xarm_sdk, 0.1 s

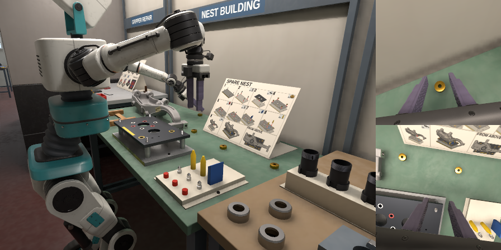R 438 -244 169, 0 0 -100, 0 -100 0, 50. L 776 169 36, 68 -19 -71, -27 -96 0, 53. Base. Camera -113 -1013 384, 53 79 -30, 83 -56 0
right.set_servo_cartesian([438.0, -243.7, 169.0, 179.9, -0.1, -0.1])
right.set_gripper_position(332)
left.set_servo_cartesian([776.1, 168.8, 35.5, -179.8, -45.1, -16.0])
left.set_gripper_position(351)
base.move(0.0, 0.0, 0.0)

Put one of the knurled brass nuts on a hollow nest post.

right.set_servo_cartesian([438.2, -243.6, 168.8, 179.9, -0.1, -0.1])
left.set_servo_cartesian([775.3, 169.3, 11.6, -179.9, -45.1, -15.9])
base.move(-0.1, 0.0, 0.0)
